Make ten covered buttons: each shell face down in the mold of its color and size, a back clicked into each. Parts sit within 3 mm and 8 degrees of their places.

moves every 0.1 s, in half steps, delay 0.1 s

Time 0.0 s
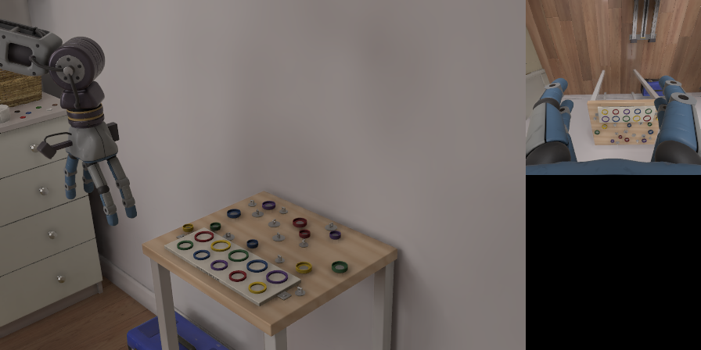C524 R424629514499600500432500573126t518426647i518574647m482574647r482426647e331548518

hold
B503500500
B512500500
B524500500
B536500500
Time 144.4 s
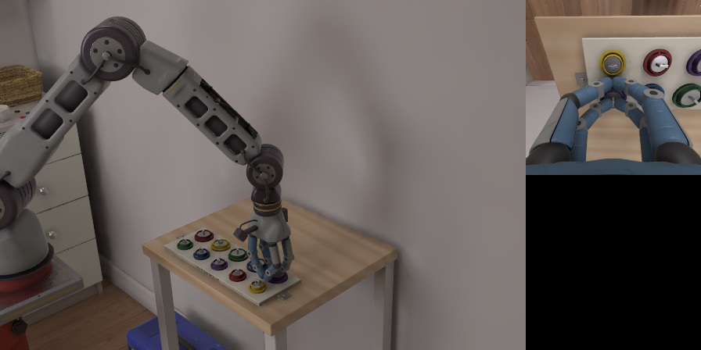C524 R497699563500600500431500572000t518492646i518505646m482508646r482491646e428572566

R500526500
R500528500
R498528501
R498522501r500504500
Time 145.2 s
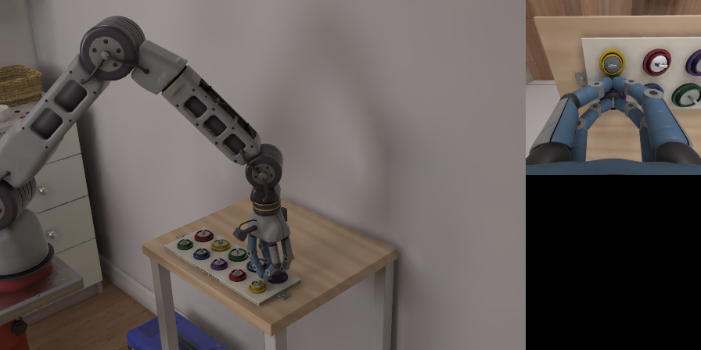C524 R497697563500600500431500572000t518492646i518505646m482507646r482491646e427572566

hold
R500498500
R500500500
R500508500t501500500i500500499m500498499r500502499
R500516500t500496500i500505500m500503500r500498500
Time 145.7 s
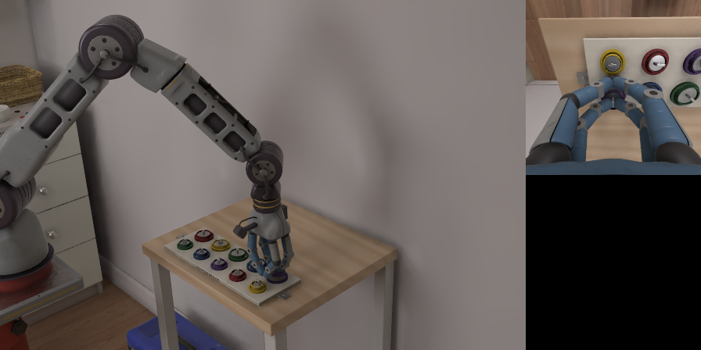C524 R497697563500600500431500572000t518492646i518505646m482507646r482491646e427571566

R500512500t500493501i500509501m500507501r500495501
Rr500495501
Rm500505500
Rr500498500
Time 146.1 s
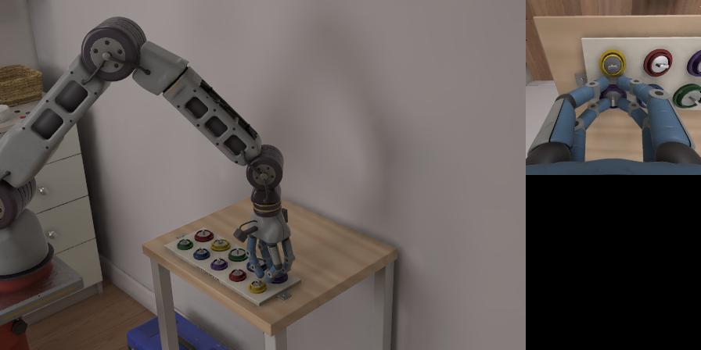C524 R497699563500600500431500572012t519486647i518513647m482513647r482487647e428572566

Rm500501500
R500488500t500497500i500504500m500503500r500496500
R500468500t500493500i500507500m500507500r500493500
R505446504t500490500i500510500m500510500r500490500
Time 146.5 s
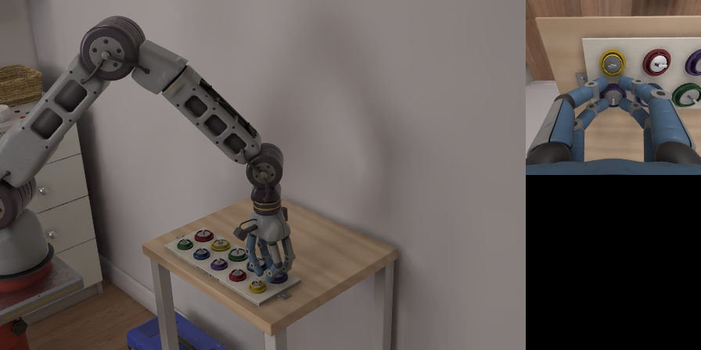C524 R497697563500600500431500572016t519484647i518516647m482516647r482484647e428572566

R513430512t500490500i500511500m500511500r500489500
R521418519t500493500
R529410526r500496500
R537412533
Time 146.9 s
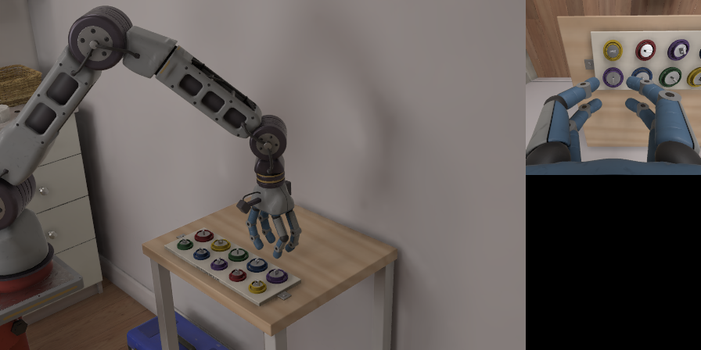C524 R501681566500600500431500572039t519473647i518527647m482527647r482473647e422567568

R541418537
R537436533
R529456526
R518476518
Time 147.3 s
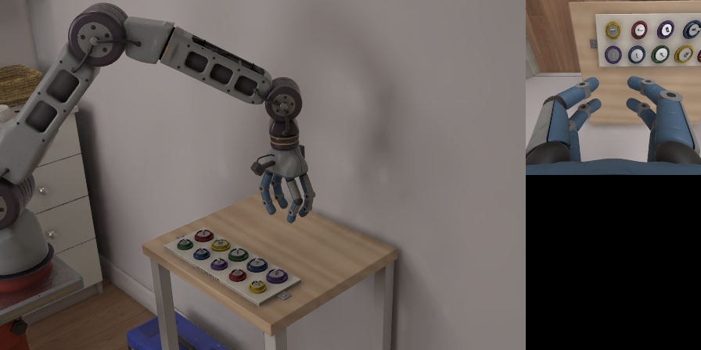C524 R509665573500600500431500572040t519472647i518528647m482528647r482472647e421566571

R508490507
hold
hold
hold
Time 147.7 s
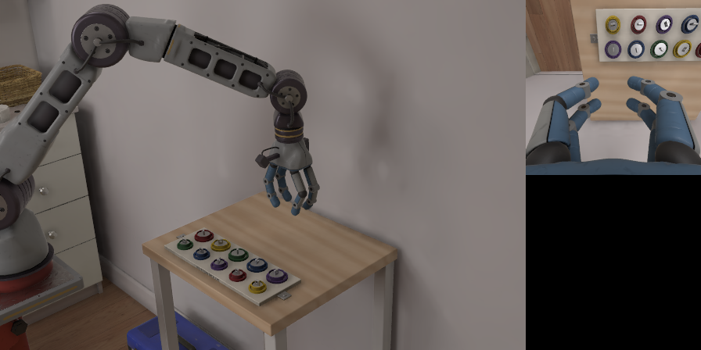C524 R510663574500600500431500572040t519472647i518528647m482528647r482472647e422567572

hold
hold
hold
hold
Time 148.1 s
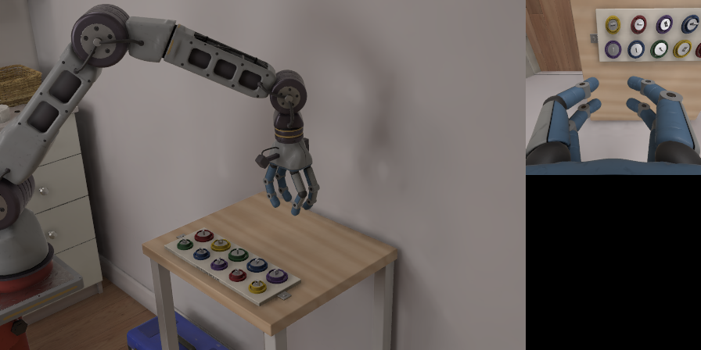C524 R510663574500600500431500572040t519472647i518528647m482528647r482472647e422567572

hold
hold
hold
hold
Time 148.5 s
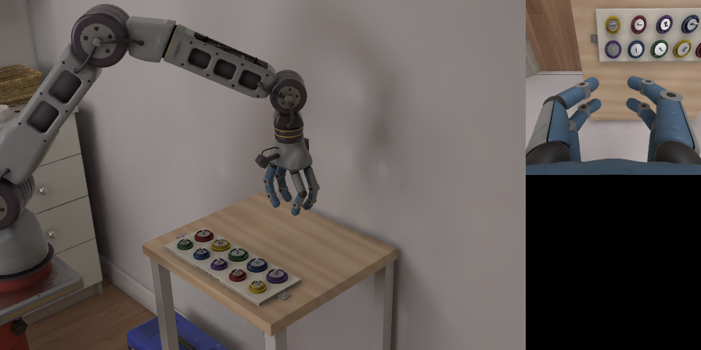C524 R510663574500600500431500572040t519472647i518528647m482528647r482472647e422567572

done
